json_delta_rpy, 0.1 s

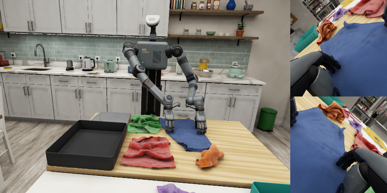R 551 188 799, 2 1 -100, 100 9 2, 76, tips 17 0 124, 28 91 124, 6 93 124, -17 91 121. L 539 389 799, 3 2 -100, -100 -9 -3, 78, tips 16 1 123, 28 -93 125, 6 -93 125, -17 -91 121. Base. Camera 1773 114 1388, -96 -9 -28, -11 99 3

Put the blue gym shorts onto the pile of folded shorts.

{"right": {"grip": 0.52}, "left": {"grip": 0.52, "thumb": {"thumb_x": -0.1, "thumb_y": -2.7, "thumb_z": 0.0}, "index": {"index_x": -0.1, "index_y": 2.7, "index_z": 0.0}, "middle": {"middle_x": 0.0, "middle_y": 1.3, "middle_z": 0.0}}}
